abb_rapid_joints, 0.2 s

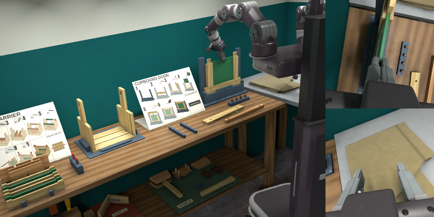R joints 18 70 24 95 -17 -66 -3, 529 -283 150, 84 0 -54, 0 -100 0, 62. L joints 2 57 28 38 -151 -56 87, 627 116 286, 10 -40 -91, -97 -26 1, 5. Torso joints 873. Base. Camera -1279 1090 832, 89 -25 -38, -30 -95 -9
T_ROB_R: MoveAbsJ [18.4,70.0,24.1,95.3,-16.8,-66.2,-2.9], vmax, fine, tool0;
T_ROB_R: g_MoveTo 62.4;
T_ROB_L: MoveAbsJ [1.8,56.6,27.5,38.1,-150.7,-55.7,87.0], vmax, fine, tool0;
T_ROB_L: g_MoveTo 5.4;
Set_torso [873.3];
Set_base [0.0,0.0,0.0];

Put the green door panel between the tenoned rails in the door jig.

T_ROB_L: MoveAbsJ [1.7,56.5,27.7,38.3,-150.7,-55.5,87.0], vmax, fine, tool0;
T_ROB_L: g_MoveTo 26.4;
Set_base [0.0,-0.1,0.0];
